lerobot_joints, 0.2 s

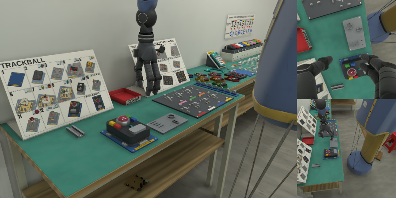R joints 108 28 -118 127 -66 2 41, 575 -87 163, -1 -1 -100, -81 59 0, 80, tips 0 -52 177, 15 51 178, -15 50 178. Torso joints 740. Camera 165 733 483, 40 -83 -38, -90 -44 3
{"j1.pos": 108.2, "j2.pos": 28.1, "j3.pos": -118.0, "j4.pos": 126.9, "j5.pos": -65.8, "j6.pos": 2.0, "j7.pos": 41.2, "grip.pos": 53, "thumb_x.pos": 0.0, "thumb_y.pos": -52.3, "thumb_z.pos": 176.8, "index_x.pos": 15.2, "index_y.pos": 50.9, "index_z.pos": 177.9, "middle_x.pos": -15.2, "middle_y.pos": 50.2, "middle_z.pos": 178.0, "t1.pos": 740.1}

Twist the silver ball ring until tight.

{"done": true}
